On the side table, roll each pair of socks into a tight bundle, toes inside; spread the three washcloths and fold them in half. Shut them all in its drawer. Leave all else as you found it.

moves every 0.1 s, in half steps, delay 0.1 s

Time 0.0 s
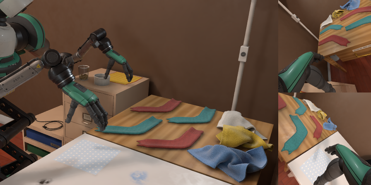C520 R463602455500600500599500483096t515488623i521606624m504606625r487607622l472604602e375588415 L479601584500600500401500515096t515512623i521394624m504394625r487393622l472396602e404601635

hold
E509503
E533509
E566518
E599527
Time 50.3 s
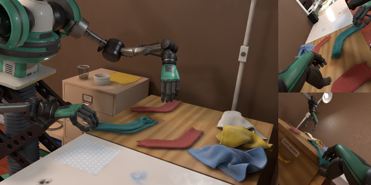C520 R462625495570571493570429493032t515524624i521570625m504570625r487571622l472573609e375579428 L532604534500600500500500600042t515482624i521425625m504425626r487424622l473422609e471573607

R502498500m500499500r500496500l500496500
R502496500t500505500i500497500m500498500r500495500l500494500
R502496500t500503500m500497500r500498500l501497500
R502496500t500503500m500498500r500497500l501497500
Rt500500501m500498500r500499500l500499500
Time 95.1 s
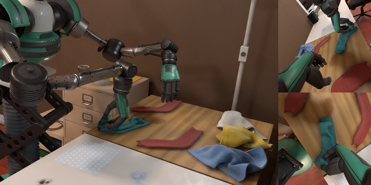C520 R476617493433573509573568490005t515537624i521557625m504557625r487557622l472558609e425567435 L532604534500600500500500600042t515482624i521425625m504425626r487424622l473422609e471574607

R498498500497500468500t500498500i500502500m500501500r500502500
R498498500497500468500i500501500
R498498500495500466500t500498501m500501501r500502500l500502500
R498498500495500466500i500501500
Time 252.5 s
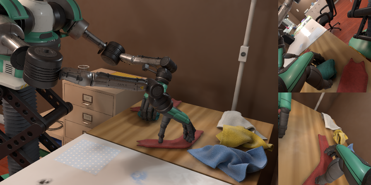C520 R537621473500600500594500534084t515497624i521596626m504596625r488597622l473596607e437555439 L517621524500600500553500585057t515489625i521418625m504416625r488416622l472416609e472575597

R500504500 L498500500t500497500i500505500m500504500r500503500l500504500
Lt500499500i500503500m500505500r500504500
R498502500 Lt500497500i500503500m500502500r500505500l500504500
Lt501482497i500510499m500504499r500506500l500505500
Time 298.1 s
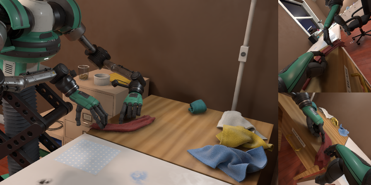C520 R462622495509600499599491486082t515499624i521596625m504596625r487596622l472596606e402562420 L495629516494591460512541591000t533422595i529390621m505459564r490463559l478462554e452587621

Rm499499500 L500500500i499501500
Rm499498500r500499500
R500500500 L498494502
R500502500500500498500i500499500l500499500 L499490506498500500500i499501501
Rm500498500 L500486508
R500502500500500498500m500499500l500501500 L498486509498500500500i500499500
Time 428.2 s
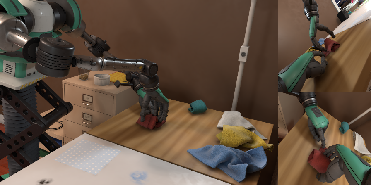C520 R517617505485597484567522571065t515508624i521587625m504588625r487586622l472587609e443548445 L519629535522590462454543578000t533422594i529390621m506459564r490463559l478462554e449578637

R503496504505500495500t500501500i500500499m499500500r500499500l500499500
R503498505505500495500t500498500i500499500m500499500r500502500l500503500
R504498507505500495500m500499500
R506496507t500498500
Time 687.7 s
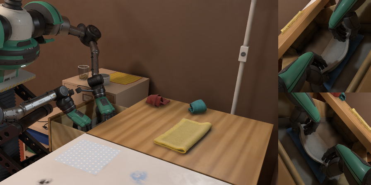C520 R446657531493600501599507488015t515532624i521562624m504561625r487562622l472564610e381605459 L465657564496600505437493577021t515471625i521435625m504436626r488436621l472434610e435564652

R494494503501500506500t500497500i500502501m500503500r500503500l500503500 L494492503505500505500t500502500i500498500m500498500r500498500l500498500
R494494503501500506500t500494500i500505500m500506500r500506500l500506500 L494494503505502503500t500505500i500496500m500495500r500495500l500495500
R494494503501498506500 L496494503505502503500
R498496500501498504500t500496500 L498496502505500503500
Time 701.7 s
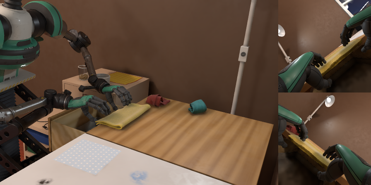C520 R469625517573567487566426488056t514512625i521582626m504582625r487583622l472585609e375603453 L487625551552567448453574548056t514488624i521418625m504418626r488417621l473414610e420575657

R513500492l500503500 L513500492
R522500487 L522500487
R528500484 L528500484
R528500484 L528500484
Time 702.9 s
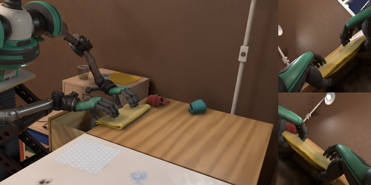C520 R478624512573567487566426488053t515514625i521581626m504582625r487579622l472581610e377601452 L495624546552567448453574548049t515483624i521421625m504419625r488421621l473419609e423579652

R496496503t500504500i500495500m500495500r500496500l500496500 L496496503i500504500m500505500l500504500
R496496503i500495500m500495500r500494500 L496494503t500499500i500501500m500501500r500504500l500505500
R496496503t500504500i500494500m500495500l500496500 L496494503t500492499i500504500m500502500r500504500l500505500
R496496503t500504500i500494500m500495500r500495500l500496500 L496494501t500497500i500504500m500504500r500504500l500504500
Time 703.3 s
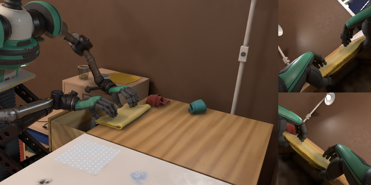C520 R477623513573567487566426488042t515518625i521575626m504576625r487574622l472577609e377601452 L495623546552567448453574548041t515480624i521425625m504423625r488426621l473424609e423578653

R496496501t500504500i500494500m500495500l500495500 L496496501t500497500i500505500m500505500r500504500l500504500
R496496501t500505500i500494500m500495500r500495500l500495500e503496495 L496496503t500498501i500505500m500505500r500505500l500505500
R496496503t500505500m500495500l500495500 L496496503i500505500m500505500
R496496503t500505500i500495500m500495500r500495500l500495500 L496496503t500496500i500505500m500505500r500504500l500505500
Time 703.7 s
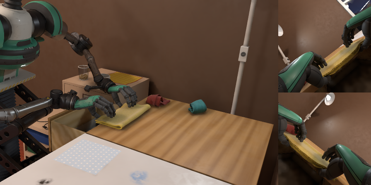C520 R476622513573567487566426488031t515523625i521568626m504570625r487569622l472571609e377601451 L494623547552567448453574548032t515477624i521431625m504429625r488431621l473429609e422578654

R496496503t500505500m500495500l500496500 L496494503t500495500i500505500m500505500r500504500
R496496503t500505499i500496499m500499500r500493500l500494500 L496494503t500495500i500505500m500505500r500504500l500505500
R496496503t500512497i500493498m500497499r500493500l500493500 L496496501t500495500i500504500m500505500r500504500
Rt500504500i500497500m500496500r500498499l500498500 L496496501t500499500i500501500m500501500r500504500l500503500
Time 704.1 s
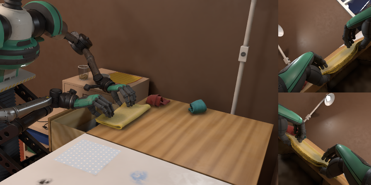C520 R475622514573567487566426488017t515531624i521562625m504565625r487561622l472563609e377601451 L493622547552567448453574548019t515471625i521437625m504436625r488436621l473435609e422577654

R498498500t500504499i500498500m500498500r500498499l501497500 Lt500493498i500504499m500502499r500506500l500505500
Rt500497501i500501501m500499500r500502500l501502500 L500498502t500498500i500501500m500502500r500501500l499500500
Rt500503499i500498499m500499499r500497500l500497500 Lt500495499i500503500m500502500r500503500l500503500
Rt501509497i500495498m500497499r500496500l500497500 Lt501489496i499505498m500503499r500502500
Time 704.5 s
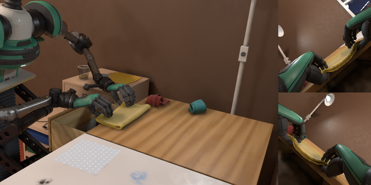C520 R475621514573567487566426488013t515533624i521560625m504562625r487561622l473562609e377601451 L493621547552567448453574548013t515467624i521440625m504438625r488440621l472438609e422577655

Rt501514496i500492498m500496499 Lt501483494i499509497m500505498r500504500l500504500
Rt501510497i500495499 Lt501490497i500506498m500503499
Rt500506498l500499500 Lt500495499i500504499
Rt500504499r500499500l500498500 Lt500497499l500501500
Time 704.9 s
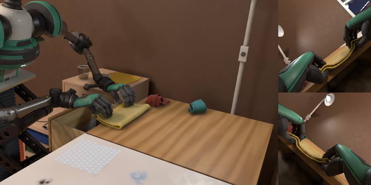C520 R475621514573567487566426488004t516540622i521558625m504560624r487557621l473559609e377601451 L493621547552567448453574548004t516460622i521441625m504441624r488444621l473442609e422577655

Rt500502500i499498499m500499500 Lt500499500i500503499r500501500l500501500
Rt500501500r500499500 Lt500500501
Rt500505499i500496499m500498500r500499500l500499500 Lt500496499i500505499l500501500
Rt501512496i500492498m500496499 Lt501488496i499508498m500503500
Rt501515494i500490497m500495498r500499500 Lt501485494i499510497m500504499r500501500l500501500
Rt501515494i499489496r500498500l500499500 Lt502485494i499511497m500505499l500501500
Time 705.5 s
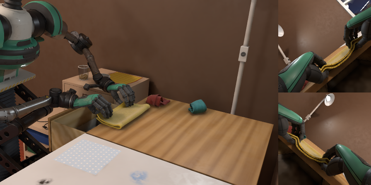C520 R475621514573567487566426488003t516540623i521558625m504559625r487555621l472557609e377601451 L493621547552567448453574548004t516460623i521442625m504442624r488445621l473443609e422577655

Rm501495498l500498500 Lt502485494r500502500l500502500
Rt501515494 Lt502484494i500511496
Li500512496m501504499r500502500l500502500
R500498500 Lt502483493m501505498r500502500
R498492500 L498494502
R494486503500500502500 L494488503500500502500m500505498l500501500
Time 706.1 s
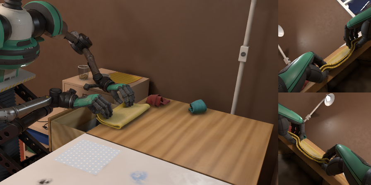C520 R475621514573567487566426488002t516541623i521557625m504558625r487553621l472555609e377601451 L493621547552567448453574548002t516460623i521443626m505444625r488447622l473446609e422576655

R492484503m500495498 L494484503502500502500r500501500
R492484503501500504500 L494482503502500502500i499513495
R494484503 L494482503503500504500t501482493
R494482503501500504500 L492482503
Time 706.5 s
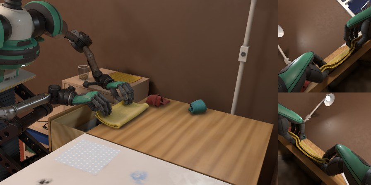C520 R474618514571569487568427488002t516541623i521557625m504558625r487553621l472555609e377601451 L492618548551569449452573549002t516460623i522443626m504444625r488449622l473447609e422573657

R491480505501500506500i500489496 L491480505505500503500m500505498l500501500
R487476508501500508500 L489476508505500505500r500501500
R485476510501500508500t501516493 L487474508505500507500
R485476508501500508500r500499500 L485478510507502507500
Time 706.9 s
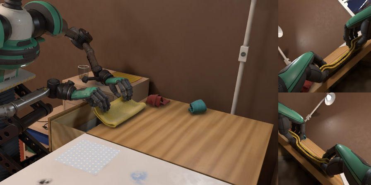C520 R472614516569572487571430488002t516540623i521557625m504558625r487553621l472555609e377601451 L490614549549571450450570551001t516460623i522443626m504444625r488449622l473447609e422570658

R485476508503500510500e510498500 L485476508507502507500
R485476508501500510500 L485476508507500505500
R485478508501500510500 L485476508507500505500
R485478508501500508500m500495498 L485478508507500507500
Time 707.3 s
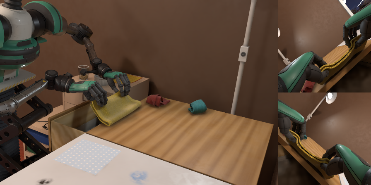C520 R468610518564576489575435487002t517541623i522557625m504558625r487552621l472555609e379601451 L487610551546576454447565554001t516460623i522443626m504444625r488450622l473448609e421563661

R485484508501502508500 L485486508507500507500
R487494508501502508500 L485494508505500505500
R487498510501500508500 L487498510505500505500
R487498508501500506500 L487498508505500505500
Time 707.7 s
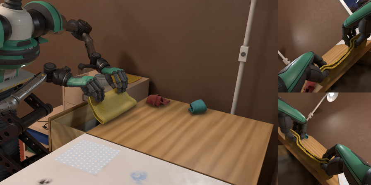C520 R465607520558581489579441485002t517541623i522557625m504558624r487552621l472555609e380602454 L483607553542581458443559557001t516460623i522443626m504444625r488450622l473448609e420557664

R487498508501502506500 L487498508505500505500
R487500508501502508500 L487498508505500503500
R487500508501502508500 L487498508505500503500
R487500508501500506500 L487502508505500505500
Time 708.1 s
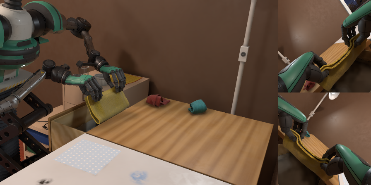C520 R462607521555583489582444484002t517541623i522557625m504557624r487552621l472555609e380603456 L480607555539583460442556559001t516460623i522443626m504444625r488450622l473448609e419555664

R491510505501500504500 L493512505505500503500
R496522503501502504500 L498522500502500502500
R502528500e498500498 L500528500502500502500
R502528500500502502500e497498496 L500528500502498502500
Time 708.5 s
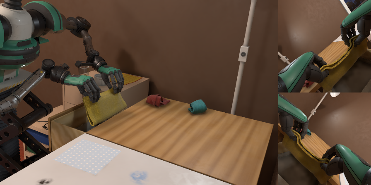C520 R460610523551585489584448483002t517540623i522557625m504557624r487552621l472555609e380604457 L479610556537585463440552561001t516460623i522443626m504444625r488450622l473448609e419556664

R500528500 L500528500502498502500
R498528500501500504500 L498528500
R500528500 L498528500502500502500
R500526500500502502500 L500526500502498502500
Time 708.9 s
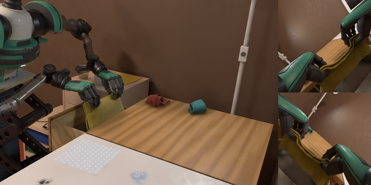C520 R461616523549586489585450482002t517540623i522557625m504557624r487552621l472555609e378604457 L479616556536586464439551561001t516460623i522443626m504445625r488450622l473448609e420559663

R500516500 L500516500
hold
hold
hold
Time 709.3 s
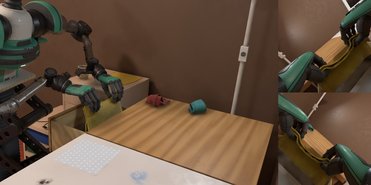C520 R461619523549587489585450482002t517540623i522557625m504557624r487552621l472555609e378605457 L479619556536587465438550561001t516460623i522443626m504445625r488450622l473448609e420560663

hold
hold
hold
hold
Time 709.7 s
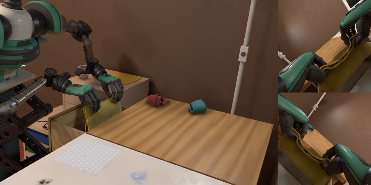C520 R461619523549587489585450482002t517540623i522557625m504557624r487552621l472555609e378605457 L479619556536587465438550561001t516460623i522443626m504445625r488450622l473448609e420560663

hold
hold
L500500500
hold
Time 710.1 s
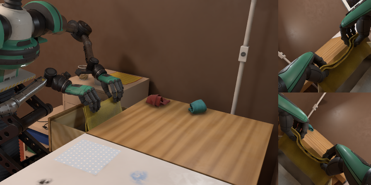C520 R461619523549587489585450482002t517540623i522557625m504557624r487552621l472555609e378605457 L479619556536587465438550561001t516460623i522443626m504445625r488450622l473448609e420560663

hold
hold
hold
hold
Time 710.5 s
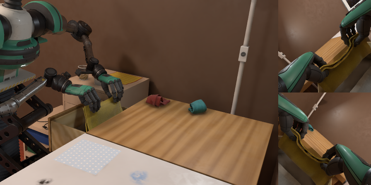C520 R461619523549587489585450482002t517540623i522557625m504557624r487552621l472555609e378605457 L479619556536587465438550561001t516460623i522443626m504445625r488450622l473448609e420560663

hold
hold
hold
hold
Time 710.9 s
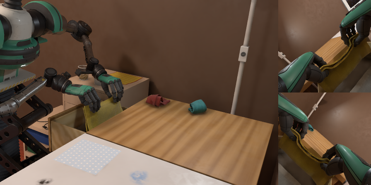C520 R461619523549587489585450482002t517540623i522557625m504557624r487552621l472555609e378605457 L479619556536587465438550561001t516460623i522443626m504445625r488450622l473448609e420560663

hold
R505510495 L506510497
R511522492 L513522494
R515528490 L515526492
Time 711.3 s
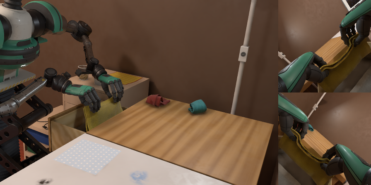C520 R461620522549587489585450482002t517540623i522557625m504557624r487552621l472555609e378605457 L479620556536587465438550561001t516460623i522443626m504445625r488450622l473448609e420561662

R515526490500502498500 L515526492498500498500
R515524490 L513526492
R515526492 L513524492
R515526492e505496495 L515524492e512514486
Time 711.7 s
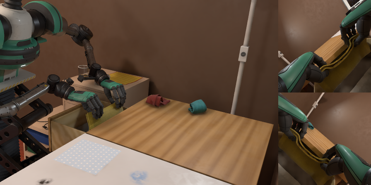C520 R464626520550586489584449481002t517540623i522557625m504557624r487552621l472555609e377605457 L482626554537586464438551560001t516460623i522443626m504445625r488450622l473448609e422566660

R513526492 L513526492
R511526492500502500500 L511526494
R507528495 L506530497
R504528497500502500500 L504528497500498500500
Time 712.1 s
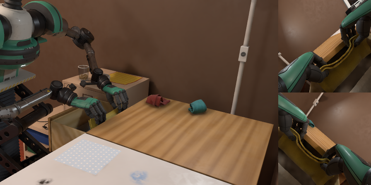C520 R468632518549586488584449480002t517540623i522557625m504557624r487552621l472555609e377605457 L486632552537586464438551560001t516460623i522443626m504445625r488450622l473448609e424571656

R504530497 L504528497502498502500
R506528497500502502500 L506528497
R504526497 L504528497502498502500
R496520503501500506500 L496520501505500503500
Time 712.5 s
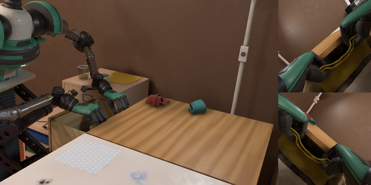C520 R469638518549586487584450479002t517540623i522557625m504557624r487552621l472555609e377605458 L486638552536587465438550560001t516460623i522443626m504445625r488450622l473448609e425574655

R487512508503498510500 L489510506507502507500
R483506509504496512500 L485506510509502509500
R483506509502496514500e503496495 L483506511509504509500
R485506510502496514500e506498497 L483506511507504509500
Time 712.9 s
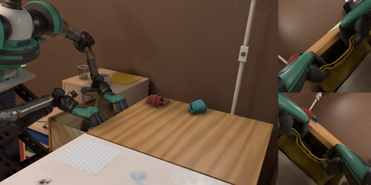C520 R466642519544589490587455479002t517540623i522557625m504557624r487552621l472555609e376606458 L485642553532590469436544562001t516460623i522443626m504445625r488450622l473448609e426573654

R485506510502498512500e502500498 L485508510507502509500
R483506509504496512500 L485508508509502509500
R485506508502496512500 L485504508509504509500
R485506508502496512500 L485504508509504509500
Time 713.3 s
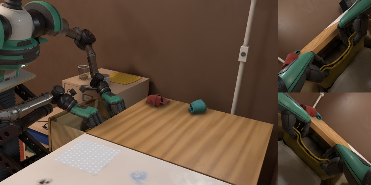C520 R463643521536593493591464481002t517540623i522557625m504557624r487552621l472555609e376605457 L481643555526593474434536566001t516460623i522443625m504445625r488450622l473448609e427570655

R485506508502496514500 L485506510509504509500
R485506508502496514500 L485506510509504509500
R487506508502496512500 L485506508509502509500
L491504505
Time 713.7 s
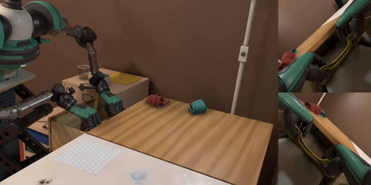C520 R459645524526597495595474484001t517540623i522557625m504557624r487552621l472555609e377606458 L477645557518596481434526571001t516460624i522443625m504445625r488450622l473448609e429566656

R496500501500498502500
hold
hold
hold
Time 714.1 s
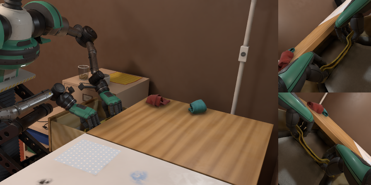C520 R458645524524597496596476485001t517540623i522557625m504557624r487552621l472555609e376605458 L476646558516597482434524571001t516460624i522443625m504445625r488450622l473448609e429566656

R492504503501500506500 L492504503505502503500
R487510508501498510500 L485510508509504507500
R483512509502498512500 L483512511509504509500
R483514509502498514500 L483514511509504509500
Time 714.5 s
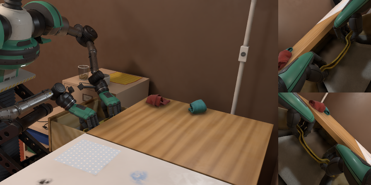C520 R456647525518598497597482485001t517540623i522557625m504557624r487552621l472555609e376606458 L473647559512598486434518573001t516460624i522443625m504445625r488450622l473448609e429565655

R483512509502498514500 L483512511509504507500
R483514509502500512500 L481512511509502507500
R483514509502500512500 L483514509509502509500
R483516509502498512500 L485518508509502509500
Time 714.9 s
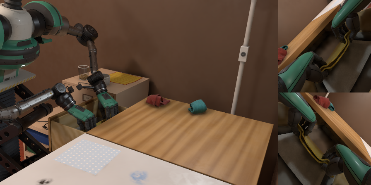C520 R452650528509600499599491486001t517540623i522557625m504557624r487552621l472555609e376607460 L469651561506600493435509576001t516460624i522443625m504445625r488450622l473448609e430564655

R485518508501498510500 L485518508509502507500
R485520508500498510500 L485518508509502507500
R485518508500498512500e507500503 L485516508509502507500
R487516506501498510500 L487516510509500507500
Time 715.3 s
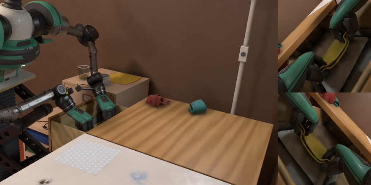C520 R448654530501600500599499487001t517540623i522557625m504557624r487552621l472555609e377607461 L466655563501600499436501577001t516460624i522443625m504445625r488450622l473448609e431565654

R492510503501500506500 L493510505
hold
R498500498 L500500502
hold
hold
